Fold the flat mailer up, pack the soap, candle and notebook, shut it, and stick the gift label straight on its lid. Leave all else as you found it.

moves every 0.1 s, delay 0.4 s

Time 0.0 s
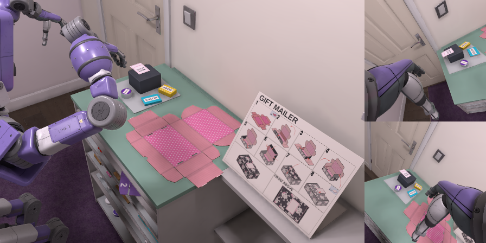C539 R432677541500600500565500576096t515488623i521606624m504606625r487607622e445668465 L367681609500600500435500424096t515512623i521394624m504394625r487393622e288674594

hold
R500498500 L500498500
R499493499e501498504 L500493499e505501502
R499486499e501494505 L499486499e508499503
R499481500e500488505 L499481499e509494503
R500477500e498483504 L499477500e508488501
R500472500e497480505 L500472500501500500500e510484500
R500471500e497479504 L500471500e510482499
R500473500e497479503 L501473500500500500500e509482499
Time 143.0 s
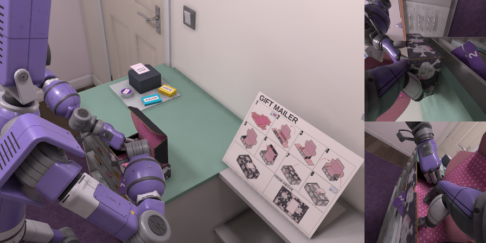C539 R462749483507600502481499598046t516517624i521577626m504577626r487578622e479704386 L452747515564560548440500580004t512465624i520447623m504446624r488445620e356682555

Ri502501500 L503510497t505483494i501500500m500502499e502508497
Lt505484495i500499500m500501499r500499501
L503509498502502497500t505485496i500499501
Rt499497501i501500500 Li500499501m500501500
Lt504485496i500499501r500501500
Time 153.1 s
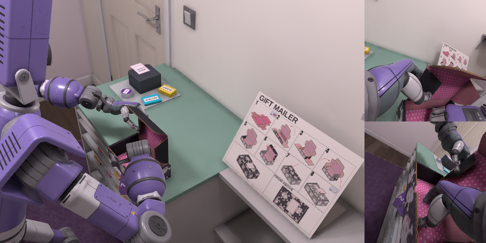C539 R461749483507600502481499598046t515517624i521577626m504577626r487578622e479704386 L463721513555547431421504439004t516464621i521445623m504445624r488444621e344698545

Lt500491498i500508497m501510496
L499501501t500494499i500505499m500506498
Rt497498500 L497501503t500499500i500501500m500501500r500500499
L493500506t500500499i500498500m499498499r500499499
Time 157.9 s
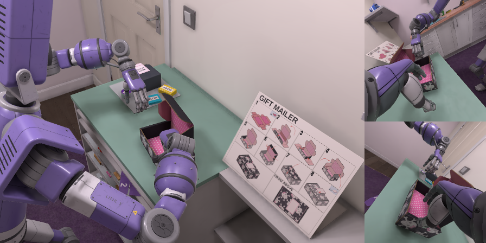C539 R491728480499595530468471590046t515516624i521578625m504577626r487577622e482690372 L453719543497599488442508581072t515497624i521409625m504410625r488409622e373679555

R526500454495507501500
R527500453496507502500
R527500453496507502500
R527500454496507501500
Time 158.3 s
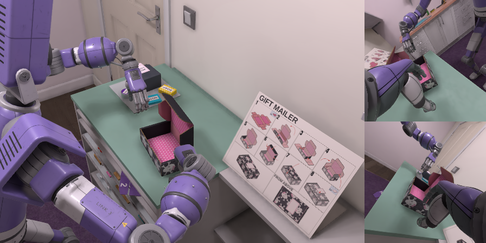C539 R503726461497595532474469591046t515516624i521578625m504577626r487577622e478683359 L454719544500600498457502590072t515497624i521409625m504410625r488409622e377678555

R527500453495507501500
R528499452496507501500
R527499453496507502500
R522500462496506501500
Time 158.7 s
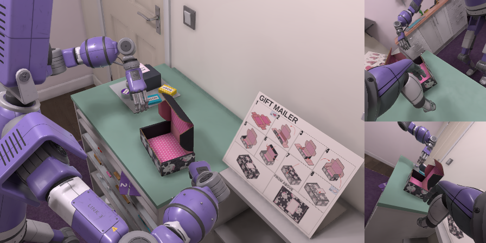C539 R514726442498596527484473595046t515516624i521578625m504577626r487577622e475675351 L454719545500600500460500592072t515497624i521409625m504410625r488409622e377678555

R511500480
R503500494499501500500
hold
hold
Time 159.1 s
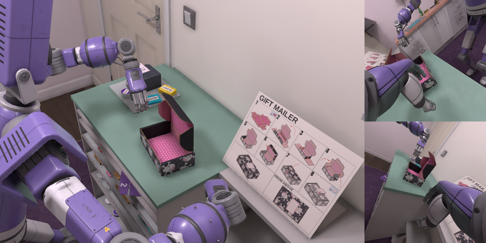C539 R525726423498598522494478597046t515516624i521578625m504577626r487577622e472670347 L454719545500600500460500592072t515497624i521409625m504410625r488409622e377678555

hold
hold
R500501501
L500499500
hold
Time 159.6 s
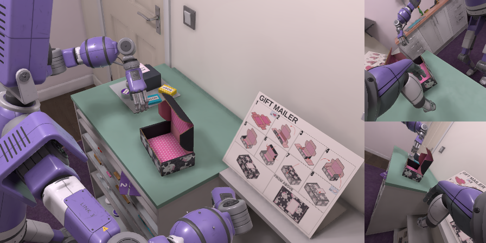C539 R527726420499598520496480598046t515516624i521578625m504577626r487577622e472669347 L454719545500600500460500591072t515497624i521409625m504410625r488409622e377678555

hold
hold
B500501500
B501504498
B503509495
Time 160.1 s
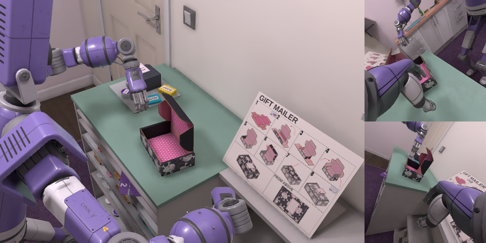C539 R527726420499598520496480598046t515516624i521578625m504577626r487577622e472670347 L454718545500600500460500592072t515497624i521409625m504410625r488409622e377678555

B504514492
B506519490
B507523488
B509527485
B509530483
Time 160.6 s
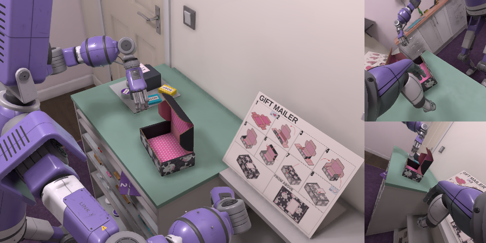C539 R526726421499598521497479598046t515516624i521578625m504577626r487577622e470670349 L455718546500600500461500592072t515497624i521409625m504410625r488409622e377678558

B511533482
B511535481
B512537480
B512539478
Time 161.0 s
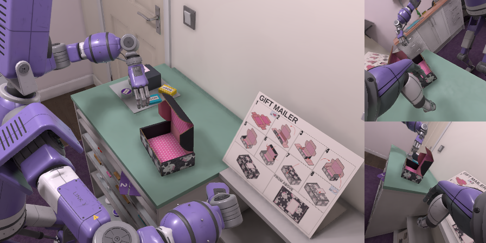C539 R522726426500598521501479598046t515516624i521578625m504577626r487577622e464670356 L456718554500600500464500593072t515497624i521409625m504410625r488409622e379678568

B513540478
B513540478
B513539479
B512538479
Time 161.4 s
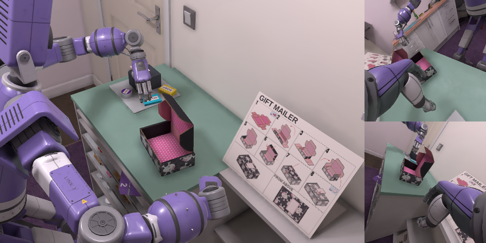C539 R517726433501598520506480598046t515516624i521578625m504577626r487577622e455670366 L458718564500600500470500595072t515497624i521409625m504410625r488409622e383678583

B512536480
B510533482
B510530483
B508526485
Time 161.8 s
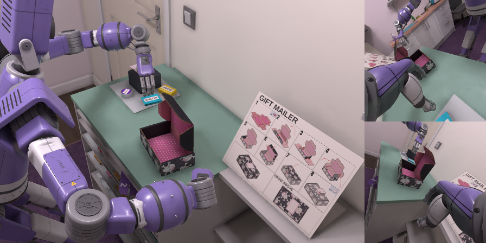C539 R512726440502598520512480597046t515516624i521578625m504577626r487577622e446670377 L462718575500600500476500597072t515497624i521409625m504410625r488409622e387678599

L500500499 B507523487
B506519490
B505514493
B503509495
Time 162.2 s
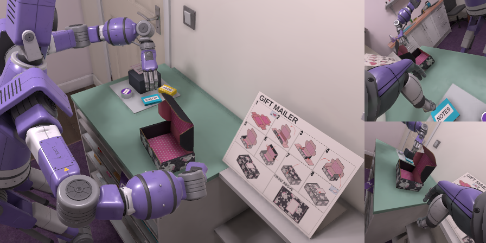C539 R508726446503598520517480596046t515516624i521578625m504577626r487577622e439670387 L465718584500600500481500598072t515497624i521409625m504410625r488409622e391678611

hold
hold
hold
hold
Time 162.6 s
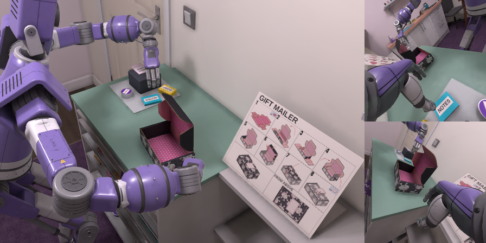C539 R507726450504598520519480596046t515516624i521578625m504577626r487577622e436670392 L466719588500600500483500599072t515497624i521409625m504410625r488409622e394678617

hold
L497516505500494500500i500501500r500502500
L495531510500487500500t501495500i500503500m500502500
L493538513500484500500t501500500i500501500m501500500
